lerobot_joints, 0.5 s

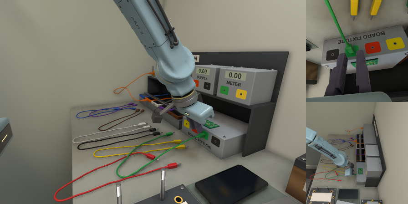R joints 19 49 12 95 -22 14 1, 689 -101 76, 44 1 -90, 0 100 1, 17. Torso joints 575. Base. Camera 380 -433 275, 44 85 -28, 89 -45 2
{"j1.pos": 18.7, "j2.pos": 49.4, "j3.pos": 12.5, "j4.pos": 94.7, "j5.pos": -21.7, "j6.pos": 13.5, "j7.pos": 1.3, "grip.pos": 23, "t1.pos": 575.0, "forward.pos": 0.0, "left.pos": 0.0, "turn_left.pos": 0.0}

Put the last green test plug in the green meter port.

{"j1.pos": 5.6, "j2.pos": 45.2, "j3.pos": 5.6, "j4.pos": 106.7, "j5.pos": -18.0, "j6.pos": 4.2, "j7.pos": 9.2, "grip.pos": 23, "t1.pos": 574.9, "forward.pos": 0.0, "left.pos": -0.2, "turn_left.pos": 0.0}
